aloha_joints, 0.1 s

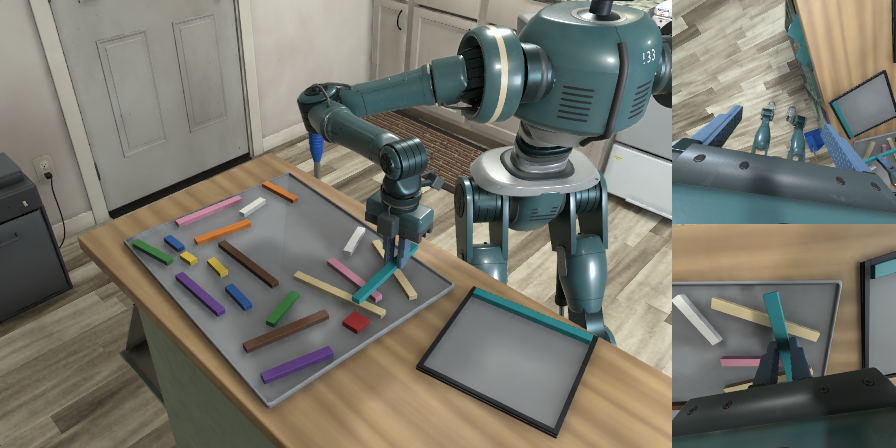R joints -46 69 47 129 -102 98 -111, 270 -427 924, -1 0 -100, 72 69 -1, 16. L joints 125 17 -105 71 -57 97 -128, 497 79 1182, 0 0 -100, 0 -100 0, 110. Torso joints 396. Base. Camera 1068 -653 1602, -80 12 -59, 14 99 0
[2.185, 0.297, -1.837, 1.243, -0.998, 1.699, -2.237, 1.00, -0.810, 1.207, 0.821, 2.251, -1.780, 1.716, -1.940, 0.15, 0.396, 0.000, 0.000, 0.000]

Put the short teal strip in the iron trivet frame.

[2.185, 0.298, -1.837, 1.243, -0.998, 1.699, -2.238, 1.00, -0.746, 1.472, 0.640, 2.204, -1.694, 1.525, -1.792, 0.09, 0.396, 0.000, 0.000, 0.000]
